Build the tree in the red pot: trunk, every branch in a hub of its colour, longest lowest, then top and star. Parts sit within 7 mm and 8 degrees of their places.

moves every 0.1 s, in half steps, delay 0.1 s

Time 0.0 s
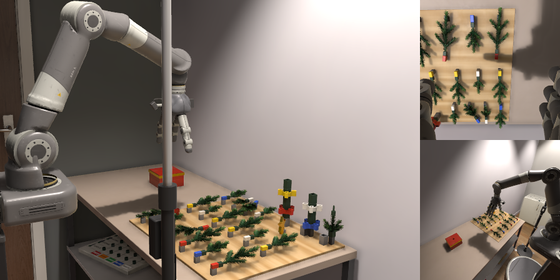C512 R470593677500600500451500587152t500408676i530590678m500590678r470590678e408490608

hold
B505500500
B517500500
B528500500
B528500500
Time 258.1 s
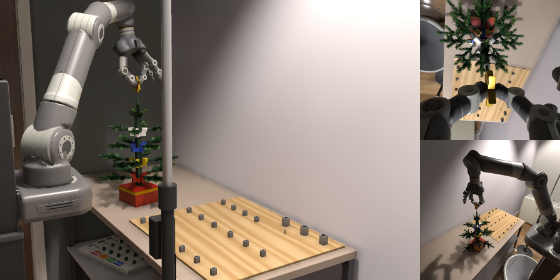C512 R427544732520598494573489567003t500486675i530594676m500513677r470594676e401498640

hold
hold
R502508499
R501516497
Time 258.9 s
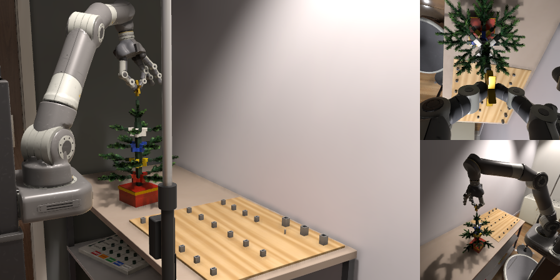C512 R427548732520598494573489567003t500486675i530594676m500513677r470594676e402497639

R502518499500496500500
R502516499500494500500
R502510499
hold
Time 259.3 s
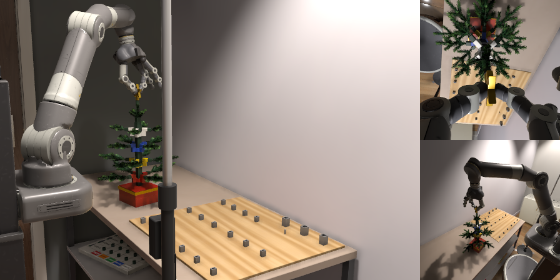C512 R427552732520598495571489570003t500486675i530594676m500513677r470594676e402497638

hold
Rt500514494m500476489
R500500500t500505498m500492497
Rt500499500m500501500
Rt500498500m500502500
Rt500497500m500503500
Rt500496500m500503500
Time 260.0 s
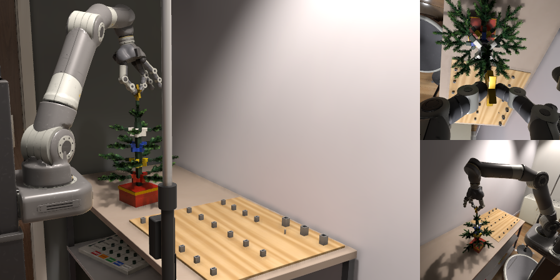C512 R427552732520598495571489570007t500485675i530594676m500515678r470594676e402496638

R502500499t500490500i500514492m500508500r500514493
Ri500520489m500506500r500520489
Rt500494500i500520488m500505500r500517490
Rt500497500i500514491r500515490
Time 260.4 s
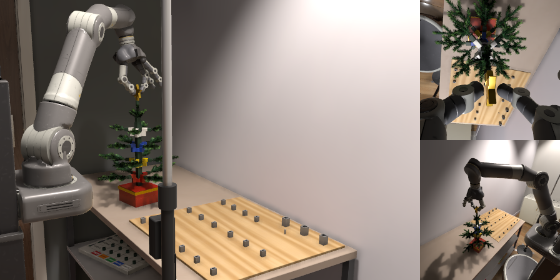C512 R427552732520598495571489570021t500477675i530605671m500522678r470605671e402496638

Rt500490500i500512491m500510500r500511492
Rt500487500m500512500r500509493
Ri500505495r500506495
Ri500502498
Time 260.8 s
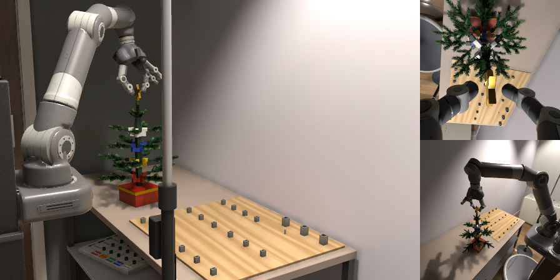C512 R427552732520598495571489570037t500469676i530622659m500530678r470621660e402496638

hold
Rm500501500
R497486499
R494468502
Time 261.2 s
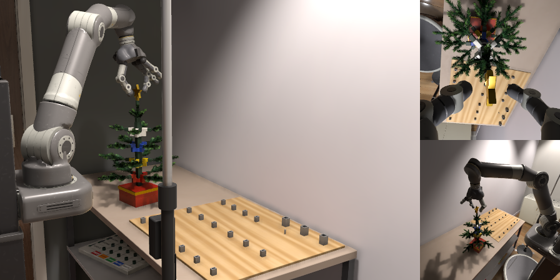C512 R427552732520598495571489570049t500462676i530624657m500535678r470624657e402496638

R488452500
R485444495
R482444471
R478448443
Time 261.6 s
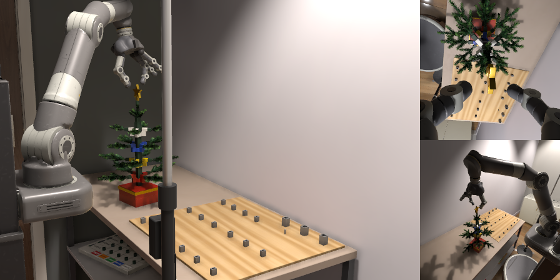C512 R425542732520598495571489570050t500462676i530624657m500535678r470624657e400497639

R473456425
R474468422
R482480438498500501500
R487488458
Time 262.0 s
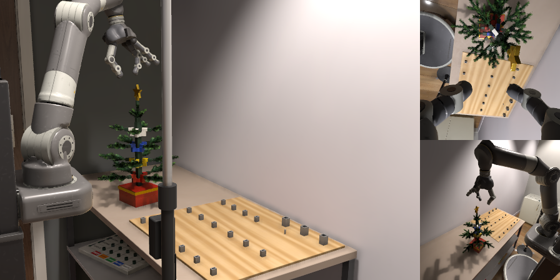C512 R419533717520598496571489570050t500462675i530624657m500535678r470624657e396489625

R494496480
R498500494
hold
R502500499
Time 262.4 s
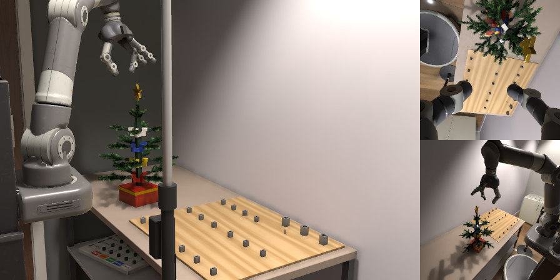C512 R418531711520598495571489570050t500462675i530624657m500535678r470624657e394486619

hold
hold
hold
hold
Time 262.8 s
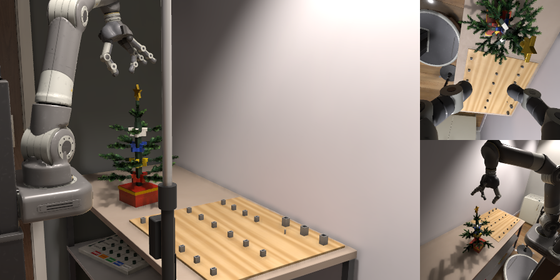C512 R418531711520598495571490570050t500462675i530624657m500535678r470624657e394486619

hold
hold
hold
hold
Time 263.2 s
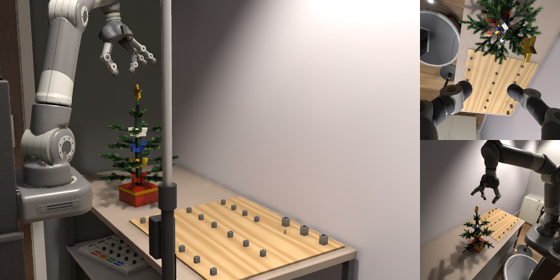C512 R418531711520598495571490570050t500462675i530624657m500535678r470624657e394486619

done
